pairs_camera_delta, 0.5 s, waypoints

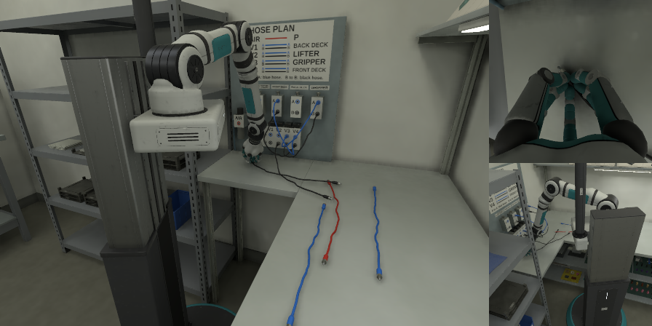R 35 -19 1423, -10 60 79, 19 80 -58, 11, tips 0 -13 146, 12 -4 146, 9 10 146, -10 10 146, -12 -4 146. Base. Camera 530, -2 -93 -37

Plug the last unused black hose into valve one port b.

position x=+1 y=-4 z=-3 grip=-3 thumb thumb_x=+0 thumb_y=+2 thumb_z=+0 index index_x=-3 index_y=+1 index_z=-1 middle middle_x=-4 middle_y=-2 middle_z=-1 ring ring_x=+3 ring_y=-2 ring_z=-1 little little_x=+3 little_y=+2 little_z=-1 | base forward=+0 left=+0 turn_left=+0.0
